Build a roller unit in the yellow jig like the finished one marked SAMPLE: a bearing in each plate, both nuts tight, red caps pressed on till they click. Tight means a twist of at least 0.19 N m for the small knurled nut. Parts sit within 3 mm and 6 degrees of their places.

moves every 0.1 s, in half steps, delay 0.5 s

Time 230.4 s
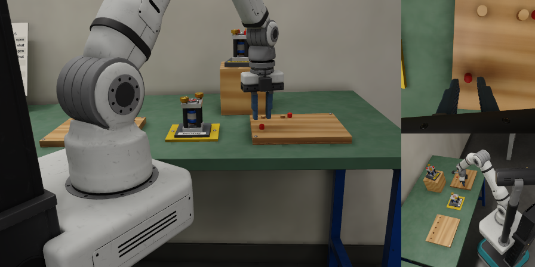C519 R537581523500600500600500508026e496457470

R499500498500500500474
hold
hold
hold
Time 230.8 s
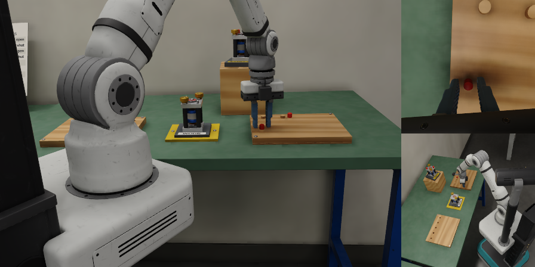C519 R537586523500600500600500508026e498460472

hold
hold
hold
hold
R497486502
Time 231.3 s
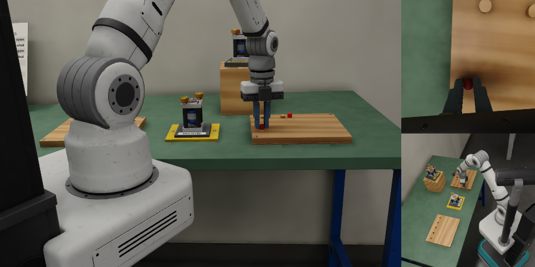C519 R537586522500600500600500508013e498460472

R490472503
R473452509
R453438515
R428432523
R412434528
R402440531
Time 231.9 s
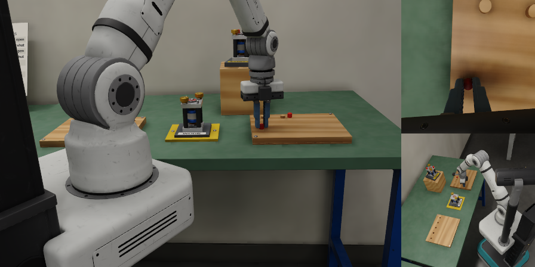C519 R537586523500600500600500508013e497460472

R398446531
R396452532
R394458533
R397468534
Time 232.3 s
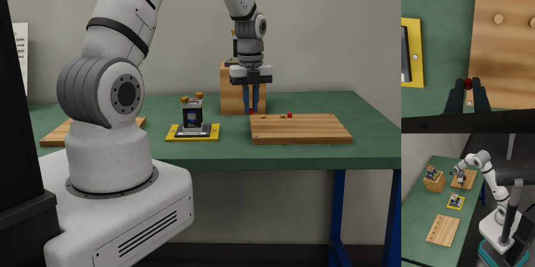C519 R525572526500600500600500508013e485451467

R403476533
R428492523
R455504514
R481508507
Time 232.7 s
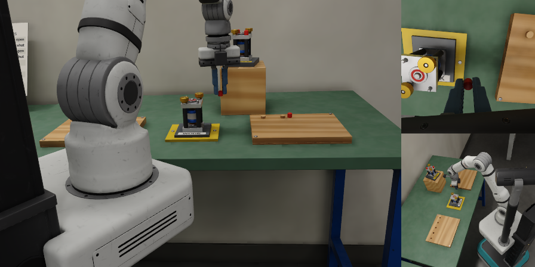C519 R506562532500600500600500508013e475446465

hold
R500500500
hold
R500502500
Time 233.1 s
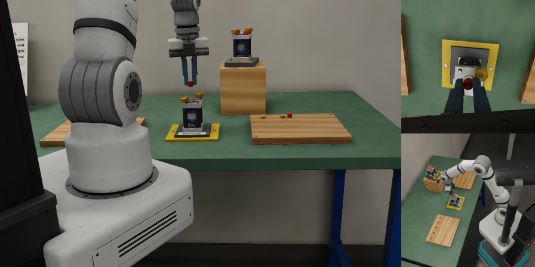C519 R485557539500600500600500508013e466445465

R502518499
R503532501
R503532501
R500524500
R499518498
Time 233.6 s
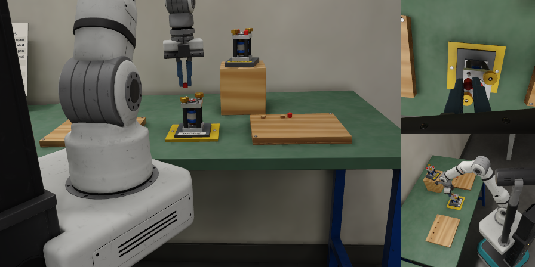C519 R483558540500600500600500508013e466445466

R500518500
R500516500
R500514500
hold
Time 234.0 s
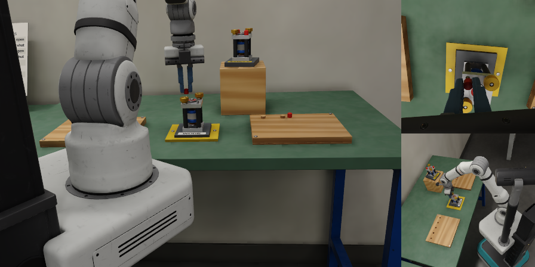C519 R484563540500600500600500508013e467447469

R500512500
hold
hold
R500508500
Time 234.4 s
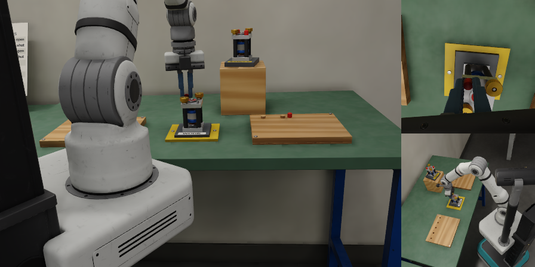C519 R484566539500600500600500508013e467448470

R500504500
R500500500
R500498500
hold
hold
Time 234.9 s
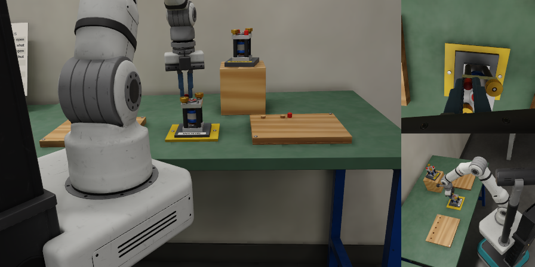C519 R484566540500600500600500508013e467448470

hold
hold
R500496500
hold
hold
R500500500
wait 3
R500500500500500500514
R500500500500500500509
hold
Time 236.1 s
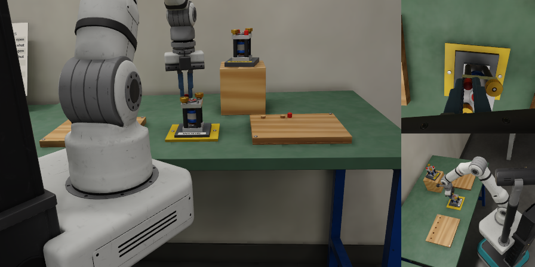C519 R484566540500600500600500508013e467448470

hold
hold
hold
hold
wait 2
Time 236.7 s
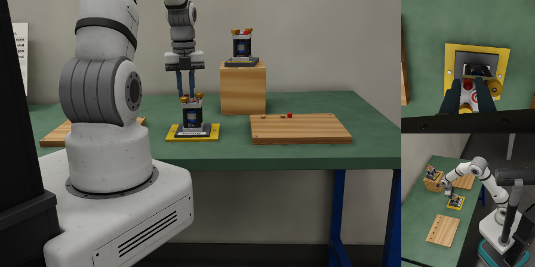C519 R484566540500600500600500508022e467448470

hold
R500486500
R503468501
R519448501500494500500
R539438503500482500504
R574454508500466500500
R603480510500454500500
R617504511500450500500
R620516512499448498500
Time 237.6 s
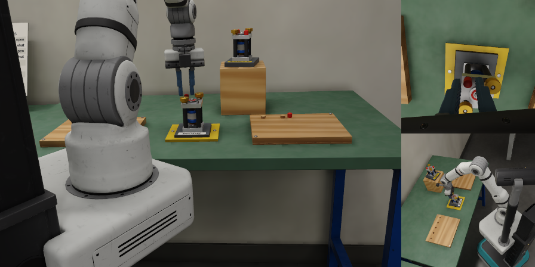C519 R484563540500600500600500508022e467447469

R617524511499448498500
R615530512499448498500
R615536512502448499500
R613538511502448499500
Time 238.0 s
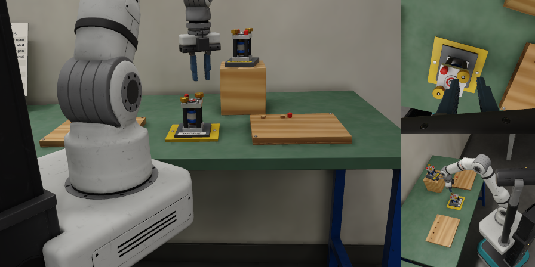C519 R498554541499600501595500530026e472446467

R610542511502450499500
R608548512501452497500
R604554512501454497500
R593554509499458498500
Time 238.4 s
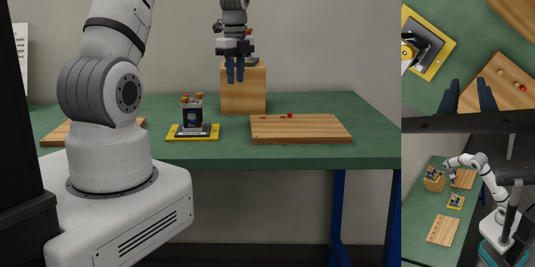C519 R527560544499600500574501568026e488457474

R564546507500470500500
R535536505502484499500
R513518502
hold
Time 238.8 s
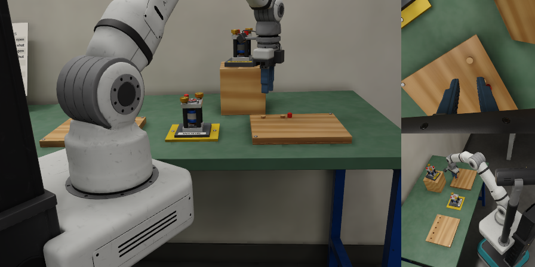C519 R547568546499600500548500587026e499467479

R500500500
hold
hold
hold
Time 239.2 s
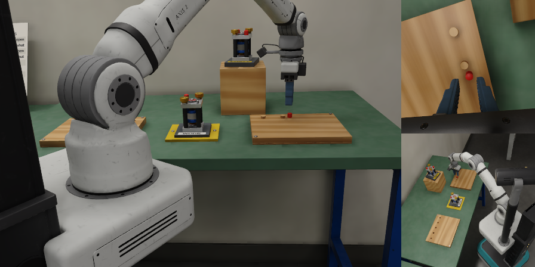C519 R562578547499600500527500596026e509479483

R498516501500498500500
R498534501
R498540501
R500532500
R499518498
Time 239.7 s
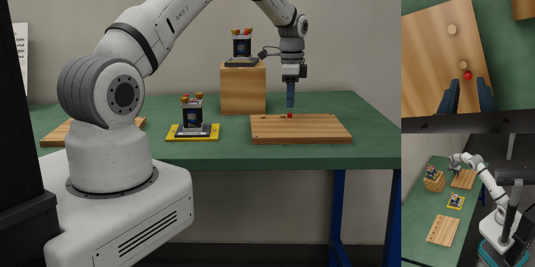C519 R563578548500600501527500596026e509479483

hold
hold
R500498500500500500474
hold
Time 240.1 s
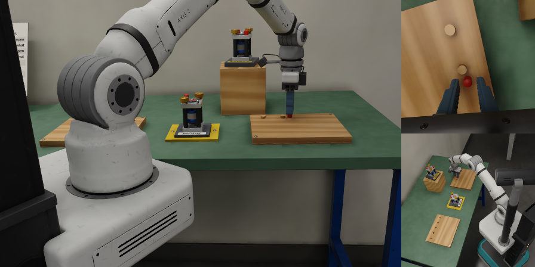C519 R562585548499600500526500596026e510483484

hold
hold
hold
hold
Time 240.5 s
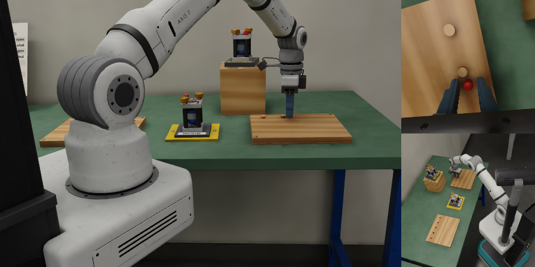C519 R562586548499600500526500596024e510483485

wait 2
R500486500
R497468499500502500500
R478446494500512500500
R453432486500524500500
R424430477500536500500
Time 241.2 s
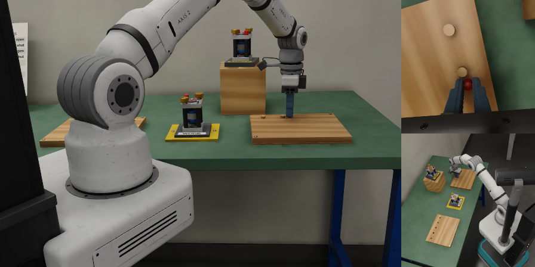C519 R562586548499600500526500596013e510483485

R404438470500546500500
R391452468498554501500
R387460468498556501500
R384468467499558503500
